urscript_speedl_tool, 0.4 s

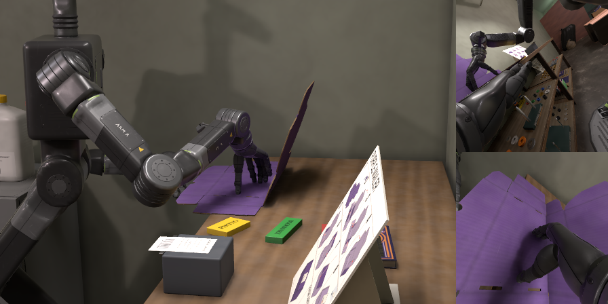R 42 532 1915, 2 100 2, 45 -3 89, 96, tips 15 -11 123, 21 106 124, 4 106 126, -13 107 121, -28 104 102. L -183 648 2039, 10 81 -58, -14 59 79, 28, tips 55 -104 74, 27 -143 97, 4 -151 106, -18 -143 100, -40 -123 85. Base. Camera 1398, 0 22 97, 100 2 0

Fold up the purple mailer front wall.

speedl(in_tool([0.000, -0.001, 0.000, 0.00, 0.00, 0.00]), a=5) # right
rq_move(0) # right
set_thumb([-0.003, -0.001, 0.000]) # right
set_index([0.000, 0.000, 0.000]) # right
set_middle([0.000, 0.000, 0.000]) # right
set_ring([0.000, 0.000, 0.000]) # right
set_little([0.000, 0.000, 0.000]) # right
speedl(in_tool([-0.030, -0.052, 0.031, 0.00, -0.20, -0.27]), a=5) # left
rq_move(179) # left
set_thumb([0.000, 0.000, 0.000]) # left
set_index([0.000, 0.000, 0.000]) # left
set_middle([0.000, 0.000, 0.000]) # left
set_ring([0.000, 0.000, 0.000]) # left
set_little([0.000, 0.000, 0.000]) # left
set_base([0.000, 0.000, 0.000])
